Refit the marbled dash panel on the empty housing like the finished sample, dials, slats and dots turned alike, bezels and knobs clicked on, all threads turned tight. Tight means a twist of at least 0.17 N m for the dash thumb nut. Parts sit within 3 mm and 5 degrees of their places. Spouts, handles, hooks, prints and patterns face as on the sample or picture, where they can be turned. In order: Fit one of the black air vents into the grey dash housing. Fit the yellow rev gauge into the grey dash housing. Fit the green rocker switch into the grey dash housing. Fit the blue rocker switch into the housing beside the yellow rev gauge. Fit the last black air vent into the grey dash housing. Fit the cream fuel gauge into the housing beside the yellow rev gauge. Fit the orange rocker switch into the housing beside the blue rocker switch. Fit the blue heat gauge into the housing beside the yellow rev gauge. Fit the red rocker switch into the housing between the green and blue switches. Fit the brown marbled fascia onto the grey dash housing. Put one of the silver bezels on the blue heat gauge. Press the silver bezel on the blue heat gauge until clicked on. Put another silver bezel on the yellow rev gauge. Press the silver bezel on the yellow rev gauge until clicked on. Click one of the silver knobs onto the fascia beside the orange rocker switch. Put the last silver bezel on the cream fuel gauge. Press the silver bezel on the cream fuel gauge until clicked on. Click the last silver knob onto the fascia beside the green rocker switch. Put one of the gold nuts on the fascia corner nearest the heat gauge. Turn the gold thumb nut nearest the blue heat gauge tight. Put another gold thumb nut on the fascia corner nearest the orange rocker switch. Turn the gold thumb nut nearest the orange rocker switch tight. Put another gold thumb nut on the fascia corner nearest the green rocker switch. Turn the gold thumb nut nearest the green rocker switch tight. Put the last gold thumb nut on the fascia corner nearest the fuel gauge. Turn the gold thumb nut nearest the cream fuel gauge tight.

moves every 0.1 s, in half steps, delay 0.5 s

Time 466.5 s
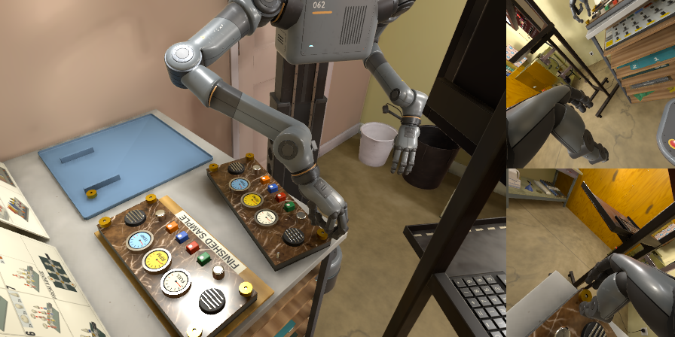C536 R546647392499600500582501442035t516521623i526572624m506572625r487540567e459572458 L631672494499600500527500596079t517502623i528406624m506405625r483404621e613594595

hold
R500504500
R500516498t501505500i500496500m500495500
R499526496
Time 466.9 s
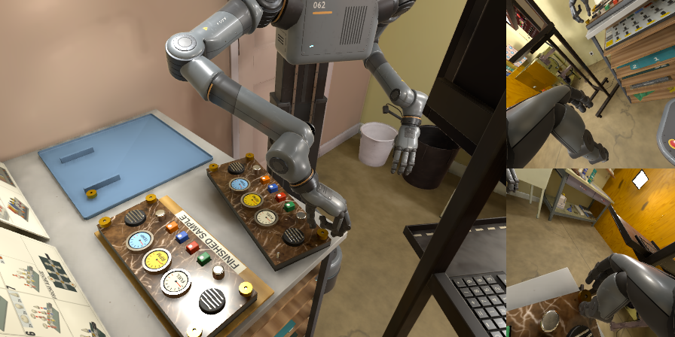C536 R546647392500600499596500471035t516521623i526572624m506572625r487540567e461567454 L632672494499600500527500596079t517502623i528406624m506405625r483404621e613594595

R499520496i500496500m500495500
Rt500503500i500496500m500495500
Rt500498500i500496500m500495500
Ri500496500m500495500
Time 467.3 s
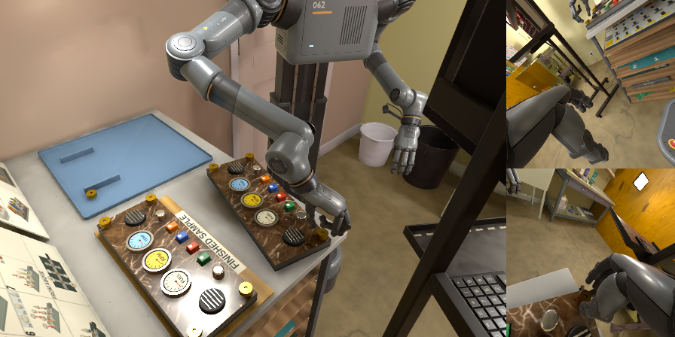C536 R546647392500600500596500472035t516521623i526572624m506572625r487540567e461567454 L631672494499600500527500596079t517502623i528406624m506405625r483404621e613594595

R500500500500508502500i500496500m500498500
R500502500500518502500i500495500m500500499
R498502500500538500500t500507499i500497499m500496498
R498500500500556500500t502522494i499491496m500489495r500500497
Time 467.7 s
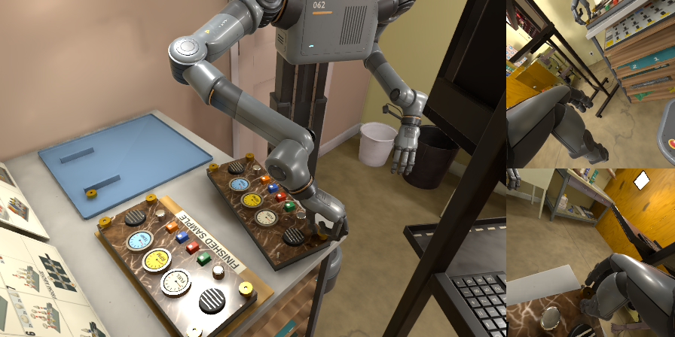C536 R545650391500600500596500472025t517525623i525567624m506566625r487540567e463569453 L631672494499600500527500596079t517502623i528406624m506405625r483404621e613594595

R498500500500570500500t504535487i499484494m500483493
R498500500498578498500t506536485i499482493m500482492r500500497
R498500500498582498500t507536485i498481493m500481491r500500497
R498500500500580500500r500500497
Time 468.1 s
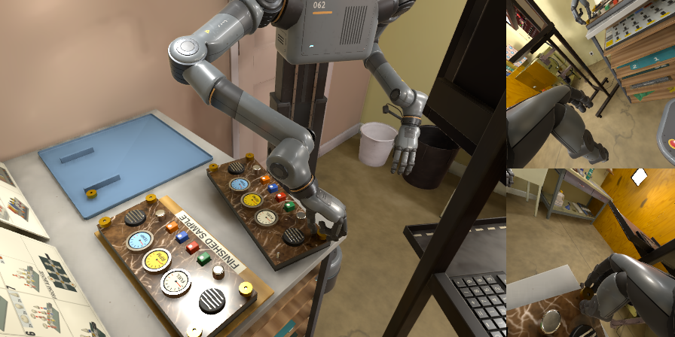C536 R546650391499600499594500466023t517523623i525563625m506563625r487540567e462569454 L632672494499600500527500596079t517502623i528406624m506405625r483404621e613594595

R498500500500574500500r500500497
R498502500500566500500t511536485m500480490r500500497
R498500500500554502500
R498500502500542502500t515537484r500501497
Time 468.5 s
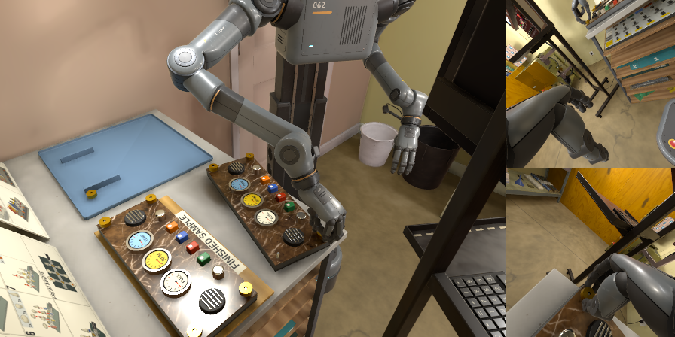C536 R546651391500600500568500426018t514528623i525562624m506561624r487540564e460578461 L631672494499600500527500596079t517502623i528406624m506405625r483404621e613594595

R498502502500524500500
R500500502500510500500
Rt517537484r500501499
hold
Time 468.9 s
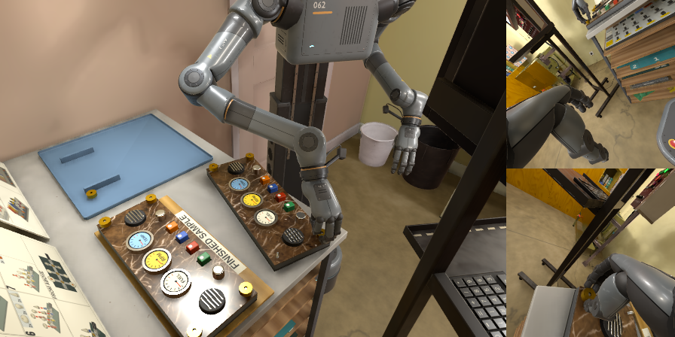C536 R546651391500600500521500402017t510528622i525560624m506562624r487540560e466591466 L632672494499600500527500596079t517502623i528406624m506405625r483404621e613594595

Rt514529491i499488496m500484493
Rt505510498i500496499m500494498
R500498500t499500500i500501500m500501500r500499500
Rt500499500
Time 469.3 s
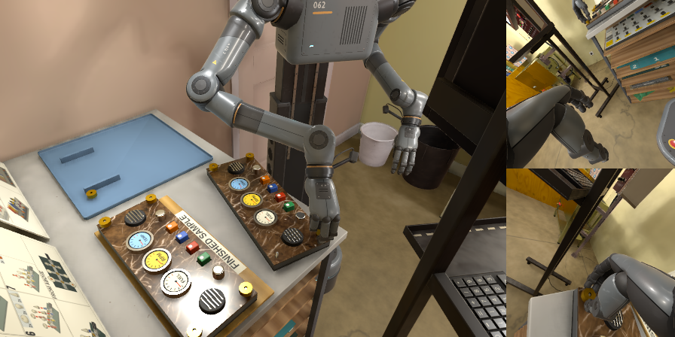C536 R546651390500600499502499400017t509528622i525560624m506562624r487541557e470595467 L632672494499600500527500596079t517502623i528406624m506405625r483404621e613594595

R500498500t500499500i500502500m500501500
R500496500t501498500i500502500m500502500
R500490500t502495500i501506500m500506500r500500502
R498478500t506490500i501512500m500511499r500499505
R491470502t506491501i501513501m500511500r500499505
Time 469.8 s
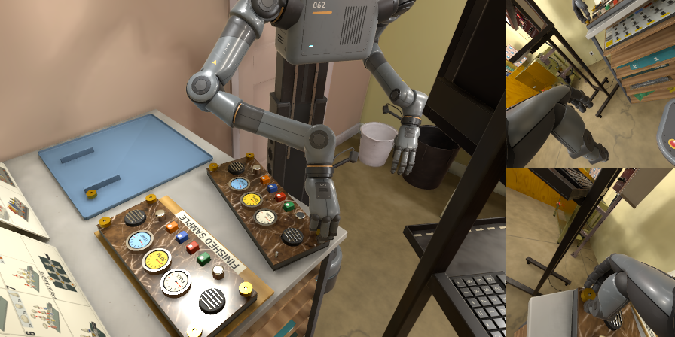C536 R546651391500600500502500400019t509526623i525561624m506563625r487542557e470595467 L631672494499600500527500596079t517502623i528406624m506405625r483404621e613594595

R468464507502504500500t505495501r500499506e468478505
R439466515502506500500r500500505e449472517
R409476523500508500500t502501500i500501500r500500504e430466540
R389488529500510500500e422458556
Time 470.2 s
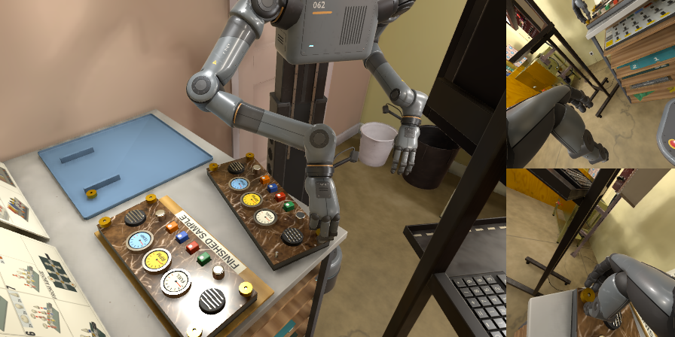C536 R546650391500600500501500400026t509523623i525564624m506566625r487541557e470594466 L631672494499600500527500596079t517502623i528406624m506405625r483404621e613594595

R380496531500512500500e423448563
R379500530500512500500e428440564
R383500529500510500500e437434562
R390500527500510500500e447428556
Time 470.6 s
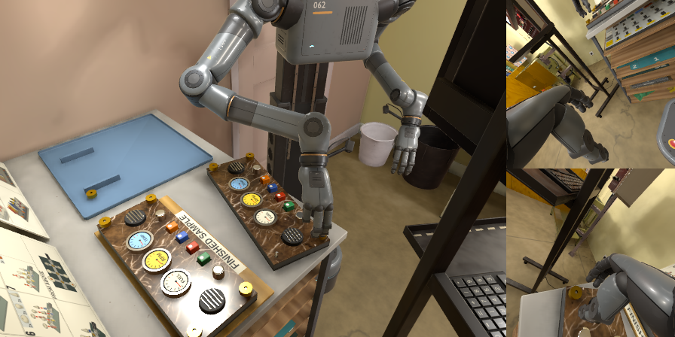C536 R539643392499600500499500400045t515515624i526577625m506577625r487540564e464590468 L632672494499600500527500596079t517502623i528406624m506405625r483404621e613594595

R398500525502510502500
R405500524502510502500
R411500521500510500500
R420502521500508500500
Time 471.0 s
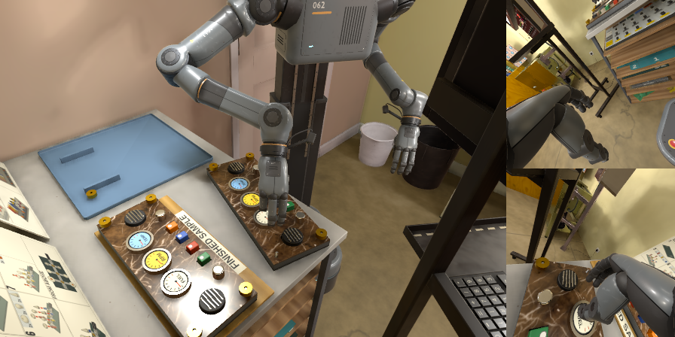C536 R514641399500600500490500400045t516516623i526577625m506577625r487540566e447580481 L631672494499600500527500596079t517502623i528406624m506405625r483404621e613594595

R426500520500506500500e486434526
R429500517500506500500e491442521
R433500516500506502500e494450519
R435500516500506502500
